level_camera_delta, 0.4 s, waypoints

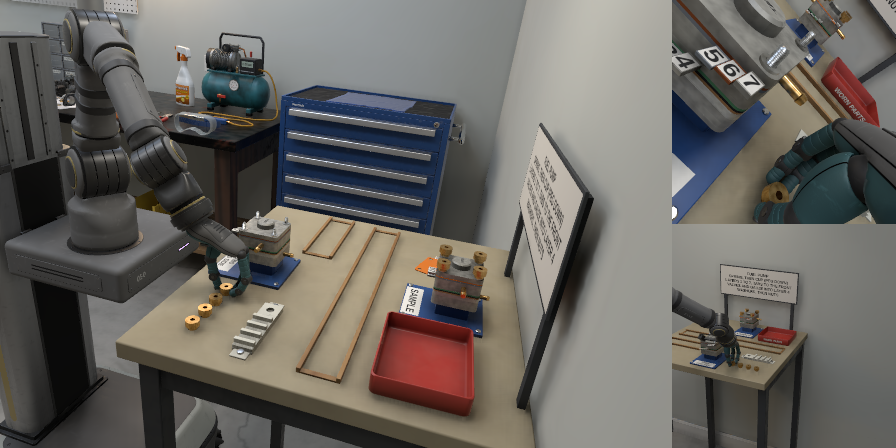R -137 406 666, -1 100 0, 96 0 -27, 17, tips 13 23 105, 18 52 106, 4 54 105. Base. Camera 420, 4 39 92, 100 -9 0

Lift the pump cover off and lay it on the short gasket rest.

R500478500500500500540t500478500i499525500m500522500 B500500500
